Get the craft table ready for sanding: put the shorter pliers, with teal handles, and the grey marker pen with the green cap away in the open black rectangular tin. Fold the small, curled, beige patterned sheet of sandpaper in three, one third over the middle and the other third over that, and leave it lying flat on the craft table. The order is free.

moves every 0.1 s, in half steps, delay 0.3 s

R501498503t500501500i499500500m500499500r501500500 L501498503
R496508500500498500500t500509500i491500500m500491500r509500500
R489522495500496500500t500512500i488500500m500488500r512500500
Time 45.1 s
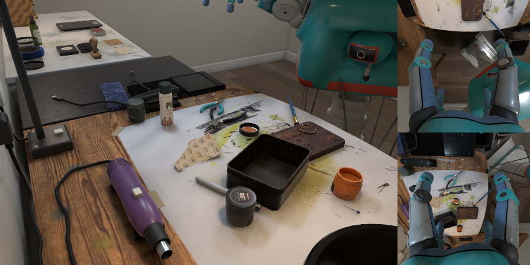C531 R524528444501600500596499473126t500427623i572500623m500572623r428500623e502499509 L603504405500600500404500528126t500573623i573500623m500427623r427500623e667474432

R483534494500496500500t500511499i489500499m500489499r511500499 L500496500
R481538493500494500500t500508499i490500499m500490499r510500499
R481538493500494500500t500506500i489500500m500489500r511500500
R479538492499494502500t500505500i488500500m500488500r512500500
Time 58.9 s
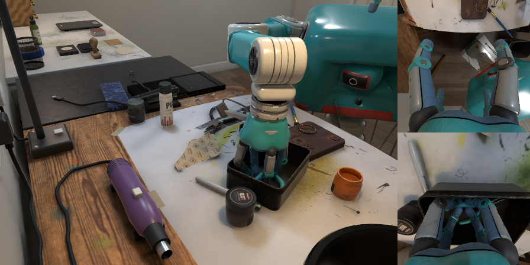C531 R530589358499600498599501514015t500485623i513500623m500514623r487500624e530548431 L604524405500600500404500528126t500573623i573500623m500427623r427500623e668502415

Rt500500501i501500501m500500501r499500500
hold
Ri499500500r501500500
hold
hold
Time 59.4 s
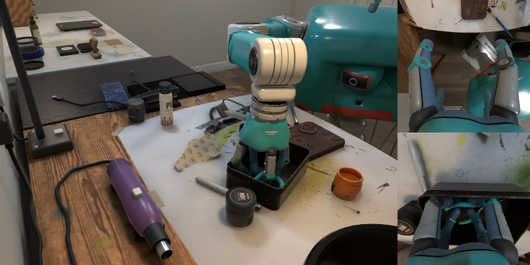C531 R530589358499600498599501514023t500482623i518500623m500518623r481500623e530548431 L604524405500600500404500528126t500573623i573500623m500427623r427500623e668502415

R502484501
R502464501
R502442501
R501430503m500501500
R494430510t500493500i507500500m500507500r493500500
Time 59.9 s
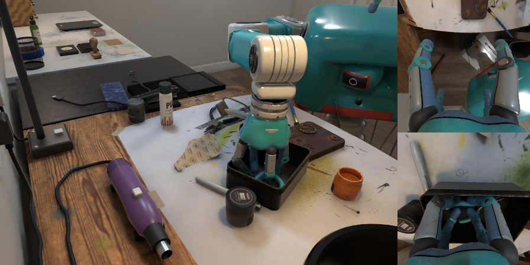C531 R530586358499600498599501514021t500483623i517500623m500517623r482500623e531546430 L603524405500600500404500528126t500573623i573500623m500427623r427500623e668502415

R482436522500498500500
R461456539501494498500
R443480556501490498500
R430498569503488499500r499500500
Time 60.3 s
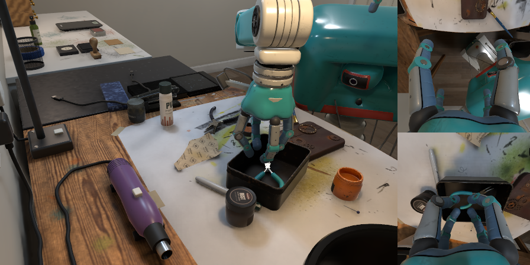C531 R528572360499600498599501515030t500478623i522500623m500522623r478500623e534538431 L604524405500600500404500528126t500573623i573500623m500427623r427500623e668502415

R427502574503486499500i501500500
R433502569501486498500
R441506560500488500500
R459520543500492500500
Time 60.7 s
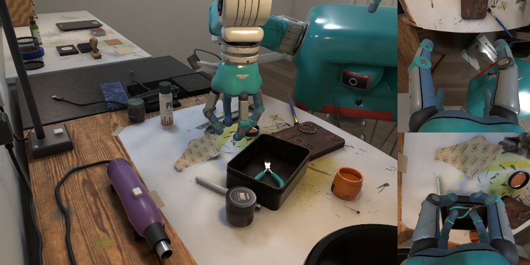C531 R514570373500600500597500524035t500476623i524500623m500524624r475500623e517539443 L603524405500600500404500528126t500573623i573500623m500427623r427500623e668502415

R478536524
R491542511
R498538503
R502524501
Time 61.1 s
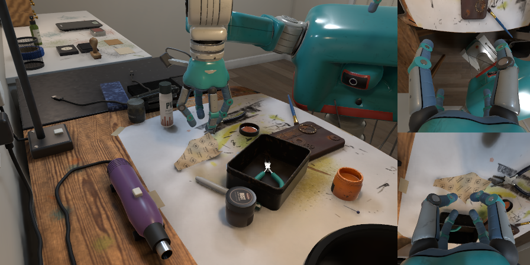C531 R504575382500600500596500529035t500476623i525500623m500524624r475500623e507542452 L604524405500600500404500528126t500573623i573500623m500427623r427500623e668502415

R502510501
hold
hold
R500498500
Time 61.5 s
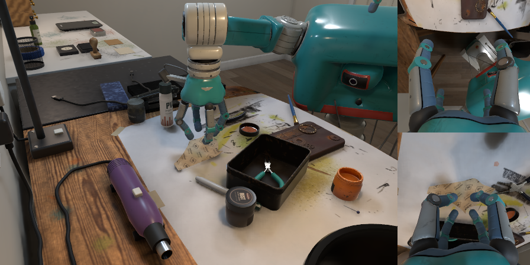C531 R504581383500600500596500529035t500476623i525500623m500524624r475500623e506545454 L604524405500600500404500528126t500573623i573500623m500427623r427500623e668502415

R500510500
R502522501
R501522503
R501518503
R499516502
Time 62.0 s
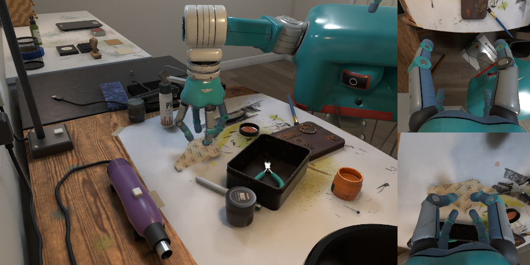C531 R504583383500600500596500529035t500476623i525500623m500524624r475500623e506545454 L604524405500600500404500528126t500573623i573500623m500427623r427500623e668502415

R499516502
R501512503
R502508501
R500506500
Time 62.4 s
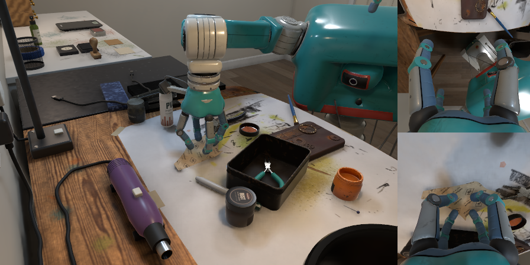C531 R504588383500600500596500529035t500476623i525500623m500524624r475500623e504548455 L604524405500600500404500528126t500573623i573500623m500427623r427500623e668502415

R500506500
R500508500m500501500
hold
hold
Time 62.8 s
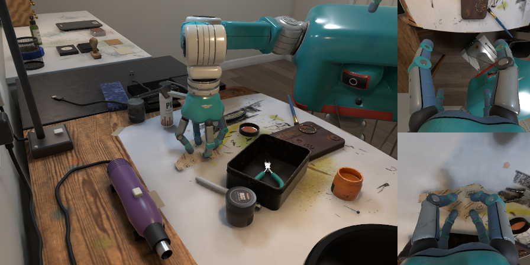C531 R504590383500600499596500529035t500476623i525500623m500524623r475500623e504549455 L604524405500600500404500528126t500573623i573500623m500427623r427500623e668502415

R496506502502484501500
R491506506502470501500
R489506507501466498500t500499499
R486506508501466498500t500499500
R486506508502464501500t500499500
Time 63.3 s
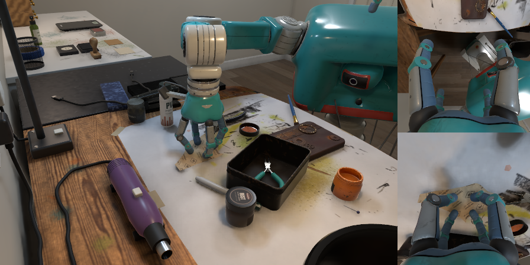C531 R504590383500600500593500536035t500476623i525500623m500525623r475500623e504549455 L604524405500600500404500528126t500573623i573500623m500427623r427500623e668502415

R486506508502464501500i500500501
R487506506502464501500
R487506506502464501500m500501501
R488506504502464501500
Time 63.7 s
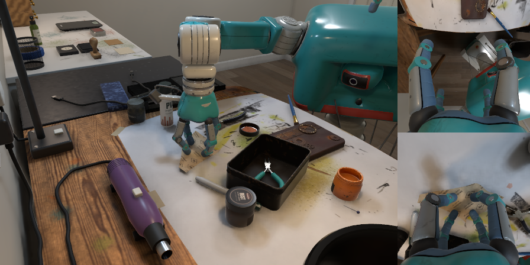C531 R502590384500600500581500559036t500475623i525500623m500524623r475500623e504549456 L604524405500600500404500528126t500573623i573500623m500427623r427500623e668502415

R488506504500466500500
R491506504500466500500i501500501
R491508504502464501500r501500501
R489508502502464501500
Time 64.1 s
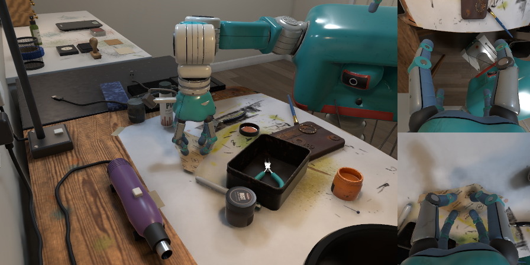C531 R500590384500600500563500578036t500475623i524500623m500524623r475500623e504549456 L604524405500600500404500528126t500573623i573500623m500427623r427500623e668502415

R489508502502464501500
R489508502500464500500i502500500
R489508502502464501500
R489508502502464501500m500502500r501500500
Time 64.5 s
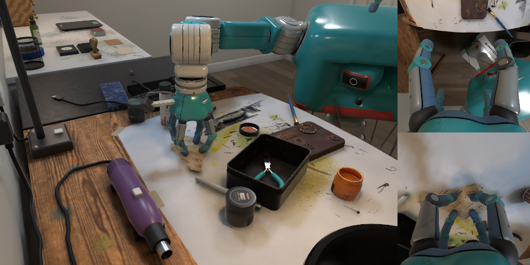C531 R498590384500600500541500591036t500475623i524500623m500524623r475500623e504549456 L604524405500600500404500528126t500573623i573500623m500427623r427500623e668502415

R489508502502464501500
R489508502502464501500i501500500r501500500
R489508502502466501500i500500501m500502501
R489506502502466501500
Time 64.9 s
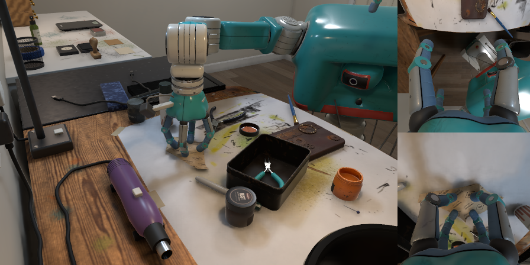C531 R496590384500600499512501599036t500475623i525500623m500525623r475500623e504549455 L604524405500600500404500528126t500573623i573500623m500427623r427500623e668502415

R489506502502466501500
R493508503502478501500r502500500
Ri501500500
hold
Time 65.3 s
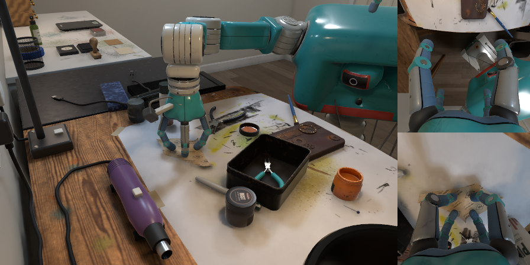C531 R494590384500600500487500599036t500475623i524500623m500525623r475500623e504549455 L604524405500600500404500528126t500573623i573500623m500427623r427500623e668502415

hold
R496504502
R496502502
R498498503
R499496502
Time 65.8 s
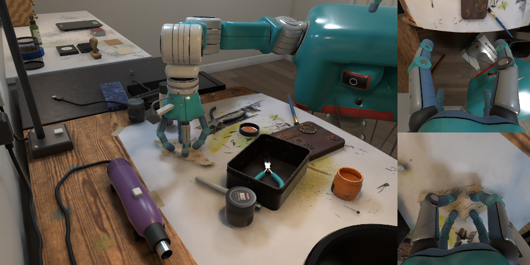C531 R494590384500600500484500599036t500475623i525500623m500525623r475500623e504549455 L604524405500600500404500528126t500573623i573500623m500427623r427500623e668502415

R499492502m500501500r502500500
R501488503r501500500
R501486503m500499500r499500500
R500484500t500503500i497500500m500496500r502500500
R501472498t500503499i495500498m500495498r505500498
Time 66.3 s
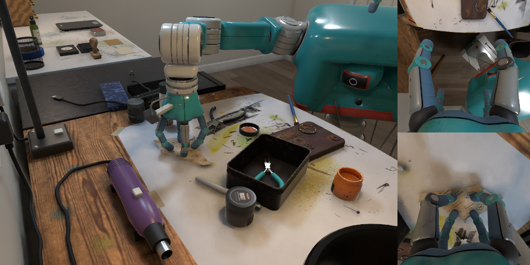C531 R494589384500600500484500599037t500475623i525500623m500526624r477500623e504548455 L604524405500600500404500528126t500573623i573500623m500427623r427500623e668502415

R503464495498500499500t500503500i497500500m500497500r502500500
R508472477493500500500t500502500i496500499m500496499r504500499
R514484455486500503500m500496499
R520494439483500504500i499500500m500498500r501500500
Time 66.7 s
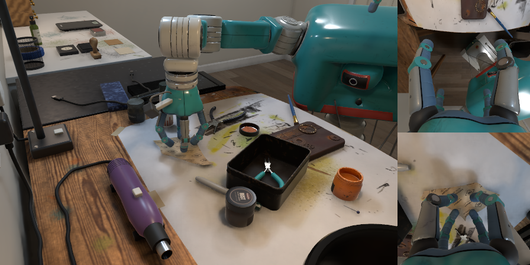C531 R494585384500600500484500599031t500477623i522500622m500522623r479500622e505546454 L603524405500600500404500528126t500573623i573500623m500427623r427500623e668502415

R521496433481500504500i501500501m500501501r497500501
R520498432481500504500i502500501m500502501r497500501
R518498434482502503500
R515498446485502502500
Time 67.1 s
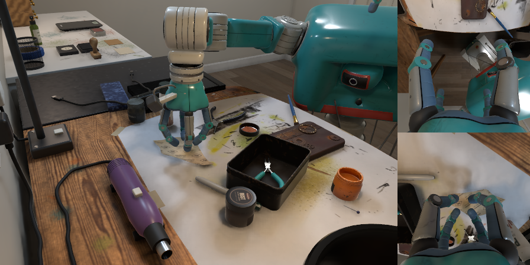C531 R497582373498600490484509598027t500479623i520500622m500520622r481500622e511546447 L604524405500600500404500528126t500573623i573500623m500427623r427500623e668502415

R512496463489500502500
R506496483493500503500
R503498495
hold
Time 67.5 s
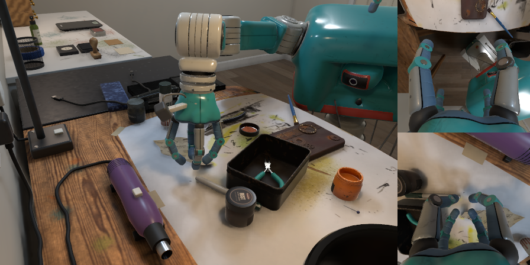C531 R501582360496598478484521597029t500479623i521500623m500521623r479500623e517546440 L604524404500600500404500528126t500573623i573500623m500427623r427500623e668502415

hold
R509506496506498490500
R517516492512498481500
R518522490509498486500
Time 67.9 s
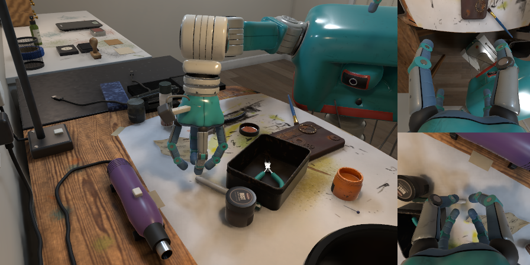C531 R501582358495597477484522596029t500479623i522500623m500521623r479500623e517546440 L603524405500600500404500528126t500573623i573500623m500427623r427500623e668502415

R511520498506498494500
R502518501
R502516501500500500500
R499510502
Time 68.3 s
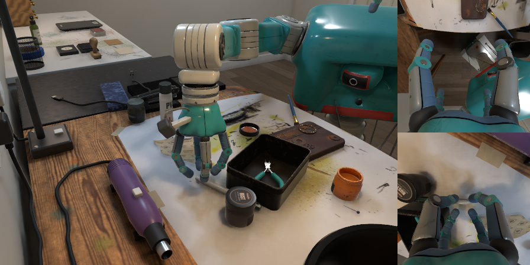C531 R504585356504598482485518597029t500479623i522500623m500521623r479500623e526546433 L604524404500600500404500528126t500573623i573500623m500427623r427500623e668502415

hold
Rm500502501
Rm500503501
Rt500503500i496500500m500498501r504500500
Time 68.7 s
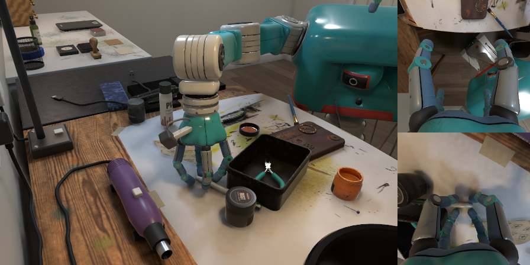C531 R504589357505598483485518597027t500479623i522500623m500520622r479500623e526548433 L603524405500600500404500528126t500573623i573500623m500427623r427500623e668502415

Rt500509500i495500500m500497501r505500500
Rt500505501i495500500r505500500
Rt500504500i495500500m500496500r505500500
Rt500503500i495500500m500496500r505500500
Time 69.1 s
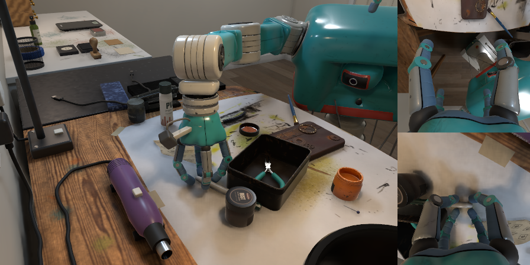C531 R504589357505598483485517597025t500480623i520500623m500519623r480500623e526548433 L604524405500600500404500528126t500573623i573500623m500427623r427500623e668502415

Ri495500500m500496501r505500500
R502500501t500502499i497500498m500498499r504500498
Rt500507496i491500495m500492496r510500494
Rt500511494i486500492m500487492r516500491
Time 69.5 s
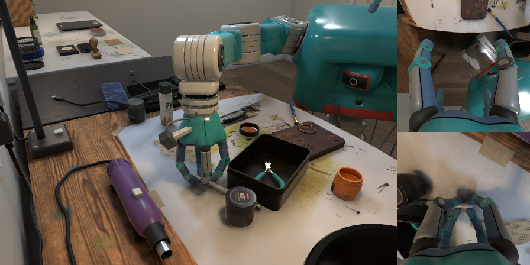C531 R504589357505598483485517597015t500486623i515500624m500515623r484500624e526548433 L604524405500600500404500528126t500573623i573500623m500427623r427500623e668502415

Rt500511494i486500492m500486492r516500491
Rr515500492
hold
hold
R484498514
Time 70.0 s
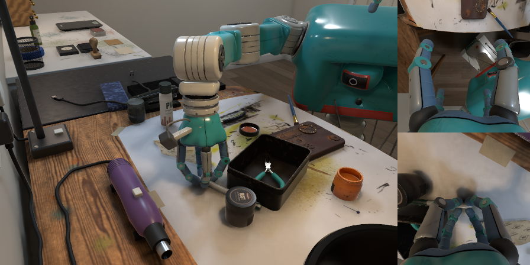C531 R504589357505598483485518597012t500488622i512500622m500513622r486500622e526548433 L604524405500600500404500528126t500573623i573500623m500427623r427500623e668502415

R468498525
R456498532
R458498533
R462498530
R468498525
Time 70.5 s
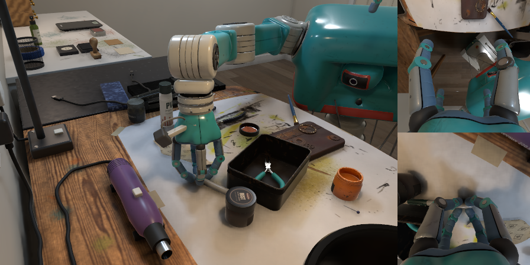C531 R501589359505598483485518597011t500488622i512500622m500513622r486500622e523549435 L604524405500600500404500528126t500573623i573500623m500427623r427500623e668502415

R483498513
hold
hold
Rt500507496i491500495m500490495r512500494
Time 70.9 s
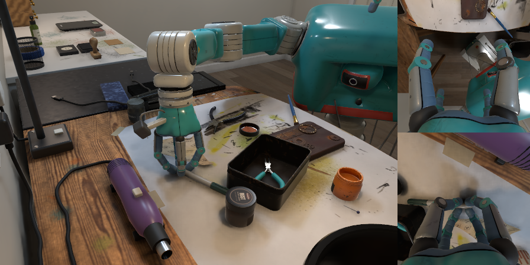C531 R493589365505598483485518597011t500488622i512500622m500513622r486500622e517549440 L604524405500600500404500528126t500573623i573500623m500427623r427500623e668502415

Rt500503499i497500499m500497499r504500499
Rt500499500i501500500m500501500r499500500
Rt500498500i502500500m500502500r498500500
Rt500497500i503500500m500503500r497500500
Rt500496500i504500500m500504500r496500500
Rt500494500i506500500m500506500r495500500
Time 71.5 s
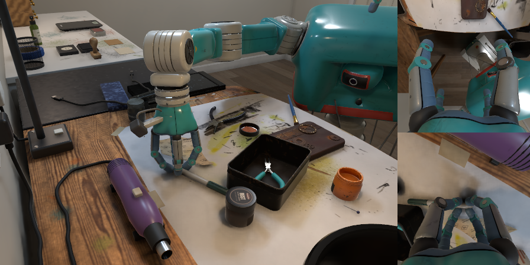C531 R492589365505598483485518597014t500487623i513500622m500514622r485500623e516549440 L604524405500600500404500528126t500573623i573500623m500427623r427500623e668502415

Rm500507501
Ri503500501m500508502
Rm500508502
R501498503m500508503
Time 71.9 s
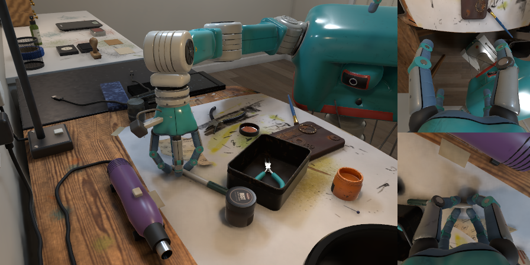C531 R492589365505598483485517597021t500482623i517500622m500516621r482500623e517549440 L604524405500600500404500528126t500573623i573500623m500427623r427500623e668502415

hold
R502500501m500507503
R513500491502500504500m500507503
R528500482506500509500
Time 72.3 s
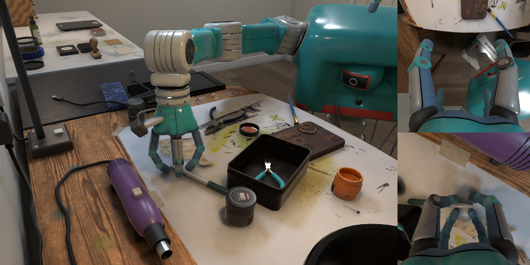C531 R492589365505598483485518597028t500479623i520500623m500520622r479500623e516549440 L604524405500600500404500528126t500573623i573500623m500427623r427500623e668502415

R538502474508500510500m500506503
R539502472509500513500
R536504478508500510500
R529504480506500509500m500502501
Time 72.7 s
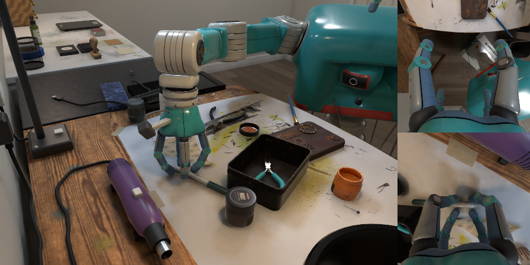C531 R496589363501599486484514598031t500479623i520500623m500524623r479500623e519548438 L604524405500600500404500528126t500573623i573500623m500427623r427500623e668502415

R517502487m500501501
Rm500500501
Rm500499501
Rm500498500
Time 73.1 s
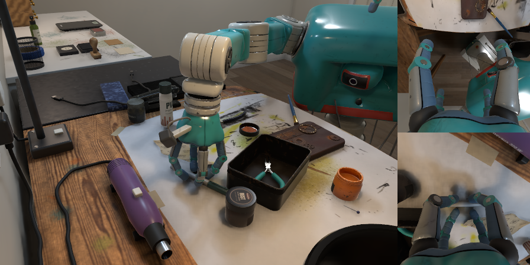C531 R502589359493599491483507598033t500479623i520500623m500526624r479500623e530547431 L604524405500600500404500528126t500573623i573500623m500427623r427500623e668502415

Rt500503500i496500500m500494499r504500500
R501500498t500504500i495500500m500492499
R500498500i495500500r504500500
R502496501t500504500i494500499m500494499r505500500
Rt500504501i494500500m500494500
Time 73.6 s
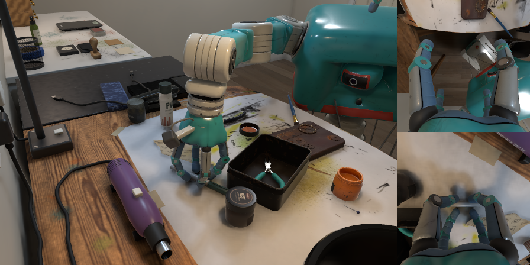C531 R502589358493599492483507598031t500480623i520500623m500524624r480500623e532547430 L604524405500600500404500528126t500573623i573500623m500427623r427500623e668502415

Rt500504500m500494500r505500500
Rt500501499i496500498m500496498r504500498
Rt500505496i490500494m500490494r510500495
Rt500510494i484500490m500485491r515500491
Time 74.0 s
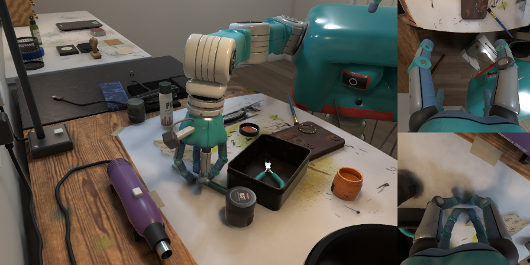C531 R502589358493599491483508598019t500484623i514500624m500517624r484500623e531547430 L603524405500600500404500528126t500573623i573500623m500427623r427500623e668502415

R500492500i484500490m500485491r515500491
R499472502497500501500i485500491m500486492
R502450501496500502500r513500493
R502432504495500504500
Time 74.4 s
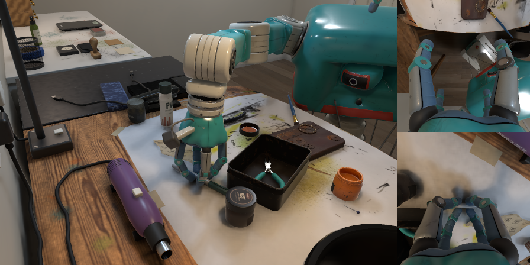C531 R502589358494599491483508598014t500487622i512500623m500515622r486500622e532547430 L603524405500600500404500528126t500573623i573500623m500427623r427500623e668502415

R509428501495496504500
R517444503498480503500
R531466503503462502500
R542484505507448500500
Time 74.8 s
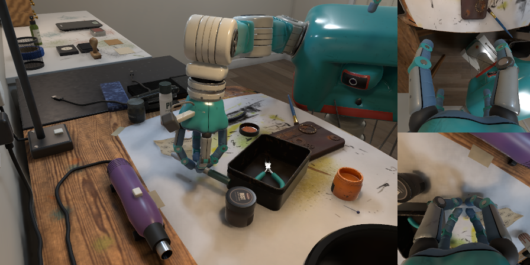C531 R502580358492599489483510598014t500487622i512500622m500514622r487500622e532542430 L604524405500600500404500528126t500573623i573500623m500427623r427500623e668502415

R553490503507438500500
R553494503507434500500
R553496503508434498500
R556496502510436499500
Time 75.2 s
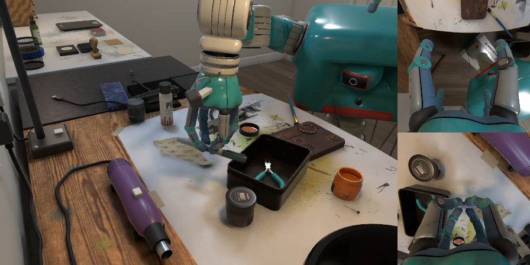C531 R510572359494599489454507588014t500487622i512500622m500514622r487500622e530539433 L604524404500600500404500528126t500573623i573500623m500427623r427500623e668502415

R556494502510436499500
R554494504510434499500
R554494504507436500500
R547494504507444500500
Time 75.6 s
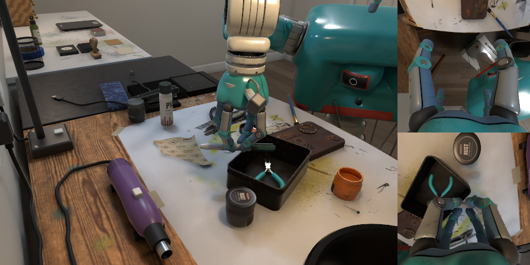C531 R520572359498600492421503561014t500487622i512500622m500514622r487500622e531539432 L604524405500600500404500528126t500573623i573500623m500427623r427500623e668502415

R540494504507454500500
R525496502504472500500
hold
hold
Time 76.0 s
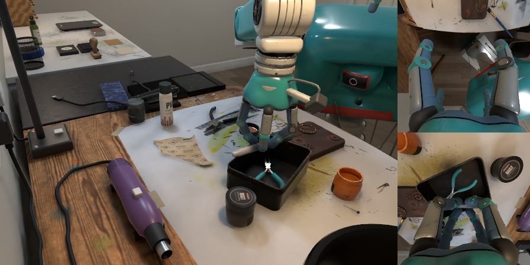C531 R531571360500600498402500520014t500487622i512500622m500514622r487500622e535538430 L603524405500600500404500528126t500573623i573500623m500427623r427500623e668502415

hold
R501514503
R501532503
R499540502
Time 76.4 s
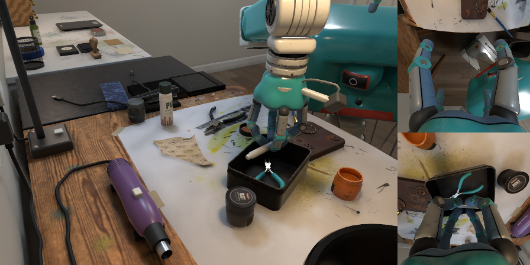C531 R534571360500600500400500507014t500487622i512500622m500514622r487500622e536538429 L604524405500600500404500528126t500573623i573500623m500427623r427500623e668502415

R499538502
R500534500
R500530500
R501516503
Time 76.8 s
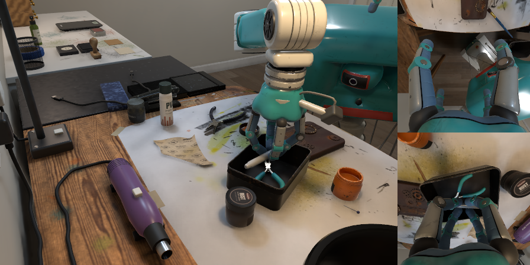C531 R534578360500600501400500508014t500487622i512500622m500514622r487500622e532543430 L603524404500600500404500528126t500573623i573500623m500427623r427500623e668502415

R501504503
hold
hold
hold
